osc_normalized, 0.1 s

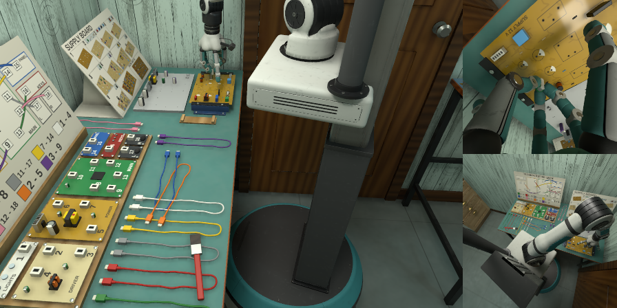R 453 -298 861, 1 1 -100, 96 27 1, 7, tips 0 -11 146, 90 -29 145, 7 10 146, -7 10 146, -98 -32 141. Base. Camera -31 914 1461, 24 -74 -62, -95 -32 1

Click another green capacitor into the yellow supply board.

[-0.039, -0.040, -0.041, -0.002, -0.002, -0.007, 1.00, 0.000, 0.000, 0.000, 0.000, 0.000, 0.000, 0.000, 0.000, 0.000, 0.000, 0.000, 0.000, 0.000, 0.000, 0.000, 0.000, 0.000, 0.000]
